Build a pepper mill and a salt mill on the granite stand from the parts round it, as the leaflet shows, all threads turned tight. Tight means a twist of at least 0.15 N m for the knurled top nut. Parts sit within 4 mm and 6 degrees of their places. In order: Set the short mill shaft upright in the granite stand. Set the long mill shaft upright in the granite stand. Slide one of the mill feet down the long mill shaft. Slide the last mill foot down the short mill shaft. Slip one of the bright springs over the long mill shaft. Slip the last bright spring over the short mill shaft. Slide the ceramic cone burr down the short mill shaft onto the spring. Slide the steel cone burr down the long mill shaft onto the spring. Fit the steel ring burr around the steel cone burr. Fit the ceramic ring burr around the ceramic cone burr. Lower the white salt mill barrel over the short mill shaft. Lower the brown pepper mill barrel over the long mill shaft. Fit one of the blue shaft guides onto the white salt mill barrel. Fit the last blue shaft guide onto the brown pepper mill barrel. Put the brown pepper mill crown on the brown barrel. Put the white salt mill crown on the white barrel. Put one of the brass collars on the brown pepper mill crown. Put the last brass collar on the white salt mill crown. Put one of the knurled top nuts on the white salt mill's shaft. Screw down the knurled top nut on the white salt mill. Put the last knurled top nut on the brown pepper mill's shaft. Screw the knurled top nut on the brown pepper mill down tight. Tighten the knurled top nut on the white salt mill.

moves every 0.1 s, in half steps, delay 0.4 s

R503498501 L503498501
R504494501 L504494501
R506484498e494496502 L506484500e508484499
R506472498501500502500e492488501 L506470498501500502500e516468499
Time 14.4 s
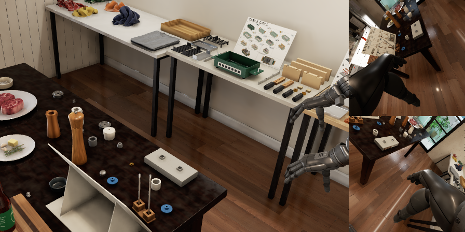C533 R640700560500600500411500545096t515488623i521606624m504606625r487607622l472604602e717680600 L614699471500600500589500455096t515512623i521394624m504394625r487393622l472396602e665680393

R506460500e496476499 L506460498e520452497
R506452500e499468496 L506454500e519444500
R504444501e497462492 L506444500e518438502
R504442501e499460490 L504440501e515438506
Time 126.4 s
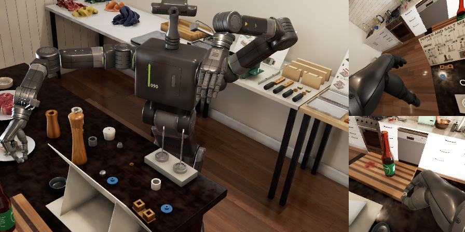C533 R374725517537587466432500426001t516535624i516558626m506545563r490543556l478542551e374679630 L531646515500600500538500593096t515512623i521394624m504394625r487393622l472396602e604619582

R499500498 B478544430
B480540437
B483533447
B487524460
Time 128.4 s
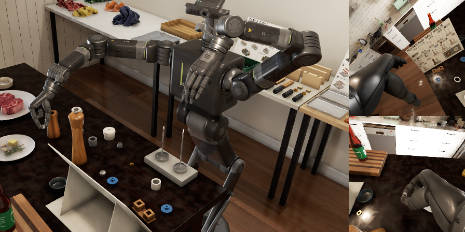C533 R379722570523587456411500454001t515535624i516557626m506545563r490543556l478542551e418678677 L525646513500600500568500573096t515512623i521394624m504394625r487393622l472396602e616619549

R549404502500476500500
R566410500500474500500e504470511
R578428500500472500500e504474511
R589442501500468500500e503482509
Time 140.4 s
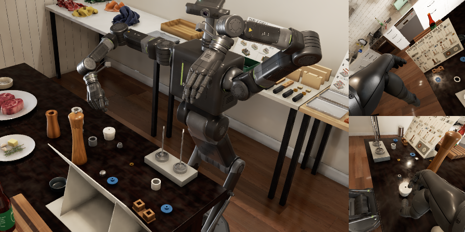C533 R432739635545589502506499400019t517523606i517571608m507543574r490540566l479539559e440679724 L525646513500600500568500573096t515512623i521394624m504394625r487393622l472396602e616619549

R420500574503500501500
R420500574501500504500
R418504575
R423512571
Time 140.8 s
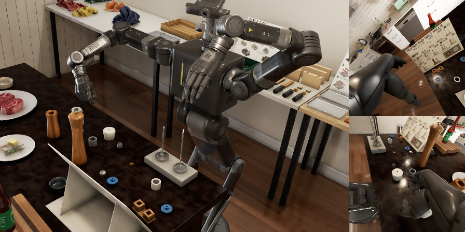C533 R413739653545589501505499400019t517523606i517571608m507543574r490540567l479539559e442679727 L525646513500600500568500573096t515512623i521394624m504394625r487393622l472396602e616619549

R431532562
R450564545503498503500
R471584525
R487580511501500504500e476514466 Le500500500
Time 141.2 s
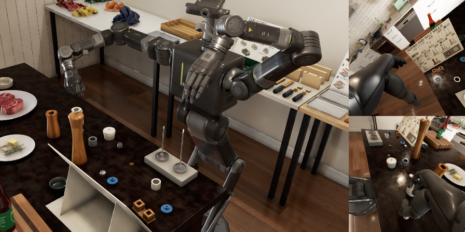C533 R399739667543590501505499400019t517523606i517571608m507543574r490540567l479539559e440679725 L525646513500600500568500573096t515512623i521394624m504394625r487393622l472396602e616619549

R495564504
R496540501
R500526500
hold
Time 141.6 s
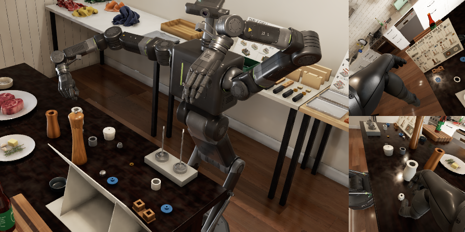C533 R390752676543590502506500400019t517523606i517571608m507543574r490540567l479539559e434683717 L525646513500600500568500573096t515512623i521394624m504394625r487393622l472396602e616619549

hold
hold
hold
hold
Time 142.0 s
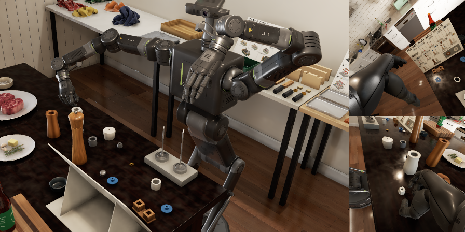C533 R389761676542591502505500400019t517523606i517571608m507543574r490540567l479539559e431685713 L525646513500600500568500573096t515512623i521394624m504394625r487393622l472396602e616619549

R503496497
hold
R503496497
hold
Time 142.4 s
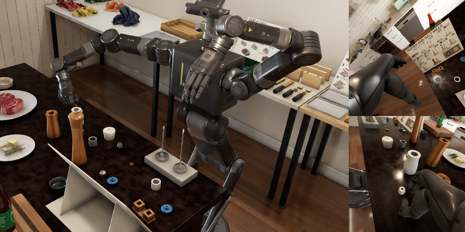C533 R389761676542591502505500400019t517523606i517571608m507543574r490540567l479539559e431685713 L525646513500600500568500573096t515512623i521394624m504394625r487393622l472396602e616619549

R501498497
hold
R502500495
R507504491
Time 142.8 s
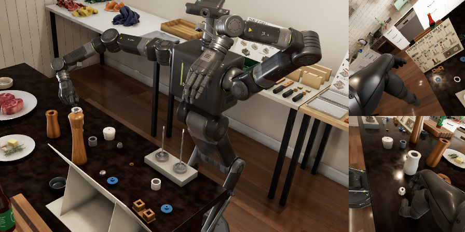C533 R389760676542591502505500400019t517523606i517571608m507543574r490540567l479539559e431684713 L525646513500600500568500573096t515512623i521394624m504394625r487393622l472396602e616619549

R514510485
R523518479501500497500
R526524476
R517530483
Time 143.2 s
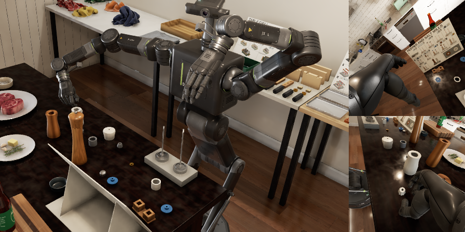C533 R389761676542591502505500400019t517523606i517571608m507543574r490540567l479539559e431684713 L525646513500600500568500573096t515512623i521394624m504394625r487393622l472396602e616619549

R507530491
R501526497
R500518500
hold
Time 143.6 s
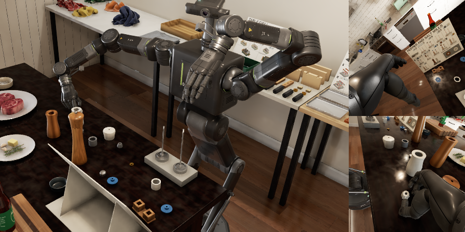C533 R394766672543590502506500400019t517523606i517571608m507543574r490540567l479539559e431685713 L525646513500600500568500573096t515512623i521394624m504394625r487393622l472396602e616619549

R502502499
hold
hold
hold
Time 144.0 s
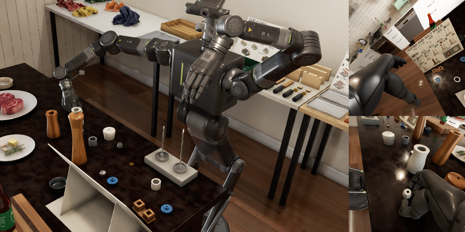C533 R393770672543590502505500400019t517523606i517571607m507543574r490540567l479539559e430687711 L525646513500600500568500573096t515512623i521394624m504394625r487393622l472396602e616619549

R502498499t500502501i500498501
Rt500505500i500495500
hold
Ri501495500
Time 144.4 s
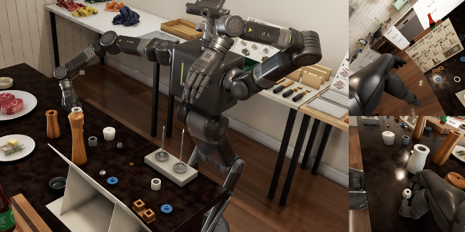C533 R393770672543590502505500400019t517523606i517571607m507543574r490540567l479539559e430687711 L525646513500600500568500573096t515512623i521394624m504394625r487393622l472396602e616619549

Ri501495500
Rt500501500i501495500
Rt500502500i500495500
R501498497t500499500i500499499r500500499
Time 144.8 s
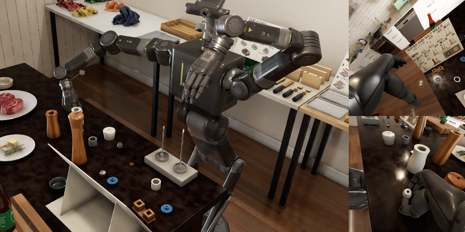C533 R394770672543590502505500400013t517527606i517566608m507543574r490540567l479539559e430687711 L525646513500600500568500573096t515512623i521394624m504394625r487393622l472396602e616619549

Rt500503499i500497498m500500499r500500498l500501499
Rt500505498i501495497m500500497r500500497l501500497
Ri501496498r500500497l501500497
R501490497t500501499i501497499m500500497r500500497l501501497
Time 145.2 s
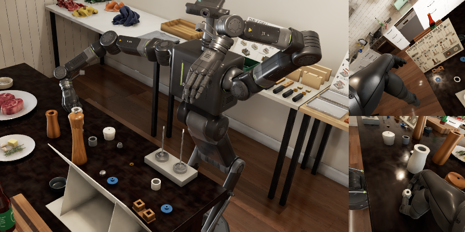C533 R394770672543590502505500400010t517528606i518562608m507543574r490540566l479539559e430687711 L525646513500600500568500573096t515512623i521394624m504394625r487393622l472396602e616619549

R501478497i500497499m500500497r500500497l500500498
R503460497500496500500m500500497r500500497l500500498
R504442494500492500500t499500500m500500497r500501498l500501498
R504422494500488500500
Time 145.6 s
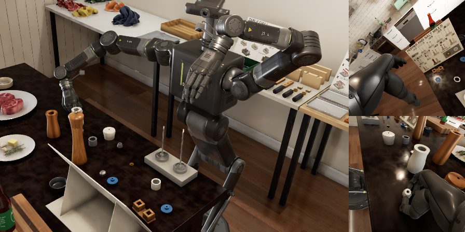C533 R394770672543590502506500400008t518530606i518563608m507544571r490540563l479539556e430687712 L525646513500600500568500573096t515512623i521394624m504394625r487393622l472396602e616619549

R507406491500486500500
R512394487500484500500t501503499i501496499r499501499
R518390479500484500500i501495499m500501499
R532396465500484500500t501504498i501495498m500501498r500501498l500501499
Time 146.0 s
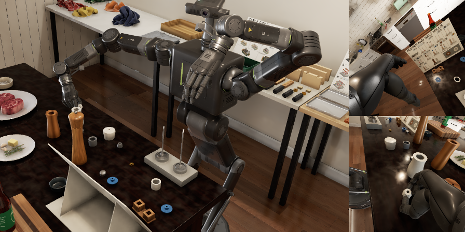C533 R394759671542591504510500401009t517529606i518563608m507544567r490541560l479540554e433683715 L525646513500600500568500573096t515512623i521394624m504394625r487393622l472396602e616619549

R548410449501482497500t500504498i501494497m500501498r500501498l500501498
R566432433501476497500t499505498i501493497m500500498r500501498
R572454422499472498500i501492496m500500498r500501498
R579470417500474500500i501493496l500500499
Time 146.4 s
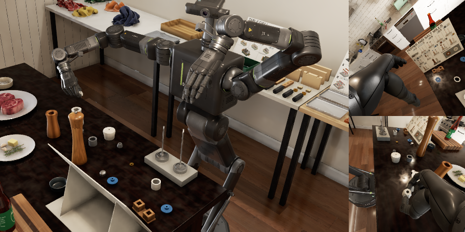C533 R398738667541591509521500402009t518529606i518562608m507544566r490541559l479541553e436680720 L525646513500600500568500573096t515512623i521394624m504394625r487393622l472396602e616619549

R581476417499478498500t500506497i501492496
R583478416499480498500
R581478417499482498500e479494469 Le500500500
R582478414500480500500t500505497i501493496e474490460
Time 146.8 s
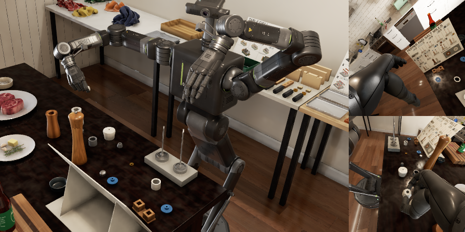C533 R412727653539591516538500408009t517530607i518562608m507545563r490543556l478542551e435679719 L525646513500600500568500573096t515512623i521394624m504394625r487393622l472396602e616619549

R581476417500480500500t500504498i501494497
R583480416499480498500t500503498
R585480415499480498500t500502498i501495497
R583482416497478499500i501495498m500500501r500500501l501500501e465490423 Le498500501
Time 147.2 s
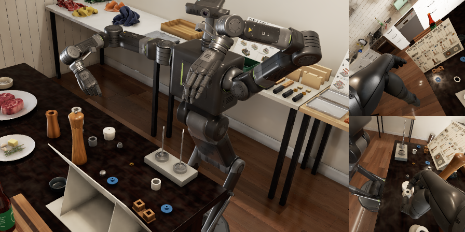C533 R428723637536591522551501414009t517530607i518563608m507545563r490543556l478542551e431678713 L525646513500600500568500573096t515512623i521394624m504394625r487393622l472396602e616619549

R583482416497476499500e467486410
R583484416500478500500t499503498i501494497e470486407
R584488418500482500500t499504498i501493497m500500499r499500499e476490400
R584490418500484500500i502492496l500500499e482492394
